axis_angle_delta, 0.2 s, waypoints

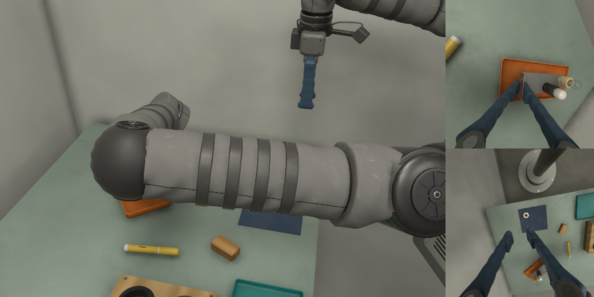R 450 232 281, 0 -1 -100, -91 40 0, 31. L 477 613 56, 25 26 -93, 93 20 31, 1. Camera -326 551 733, 80 -13 -59, -17 -99 -1

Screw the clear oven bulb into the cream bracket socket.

right position: -0.1 0.0 0.0; rotation: 0.03 0.41 0.91 0.2
left position: 0.0 0.0 -1.0; rotation: 0.09 -0.44 -0.89 0.7; gripper: 0.0
